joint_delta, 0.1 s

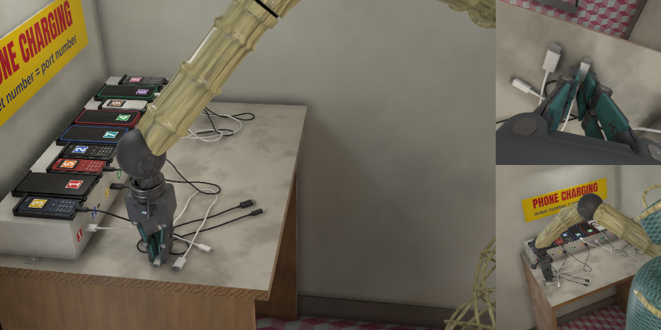R joints 118 -13 3 74 -4 -47 -55, 878 -69 20, -4 -11 -99, 94 -34 0, 11. Torso joints 636. Base. Camera 825 929 802, -11 -85 -52, -99 15 -4

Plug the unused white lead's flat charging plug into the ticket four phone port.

R515501503506500491500489 B500500500
